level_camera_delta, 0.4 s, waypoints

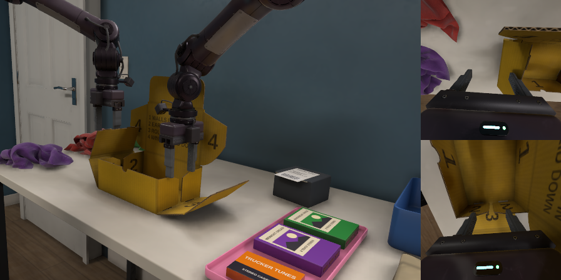R -61 233 784, 0 100 1, 62 -1 78, 67. L -307 175 982, 0 100 0, 78 0 -63, 85. Base. Camera 330, 1 19 98, 100 -6 0

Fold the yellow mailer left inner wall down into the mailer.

R501510498499500500501 L558519456500500500501
